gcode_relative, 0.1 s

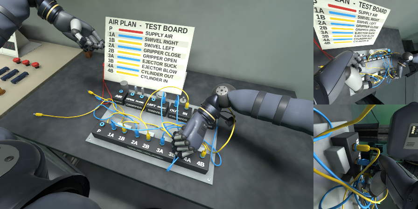R 347 89 60, -24 70 -67, -95 -30 3, 0, tips 12 37 105, 18 58 110, 7 45 63, -10 43 56, -22 42 51. L 443 402 276, -35 -83 -44, -82 3 58, 13, tips 17 -27 107, 17 -67 107, 7 -43 74, -10 -40 66, -21 -39 60. Base. Head 26 49. Camera 118 34 523, 59 29 -75, 44 -90 0

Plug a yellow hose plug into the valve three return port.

T1 G91 G1 X-0.1 Y0.3 Z2.2 A0.0 B0.0 C0.0 S2.2
T1 M100 (thumb) -0.4 -7.0 2.7
T1 M100 (index) -1.0 7.6 2.5
T1 M100 (middle) 0.0 -0.2 2.8
T1 M100 (ring) 0.0 -0.6 1.7
T1 M100 (little) 0.4 -1.0 3.8
T2 G91 G1 X0.0 Y0.0 Z0.0 A0.0 B0.0 C0.0 S13.5
